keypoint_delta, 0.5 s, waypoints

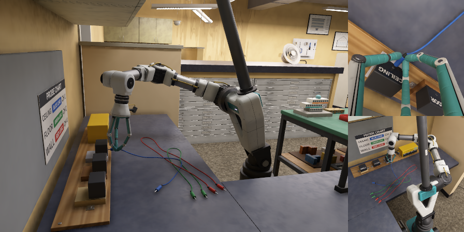R -234 427 989, -10 99 -8, 38 -3 -92, 4, tips 0 -17 198, 3 1 199, -4 2 200. Base. Camera 1223, 1 26 96, 100 -3 0

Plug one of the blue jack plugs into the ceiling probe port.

R495499500483501527508499468t500523492i469482482m533481481 B499500500
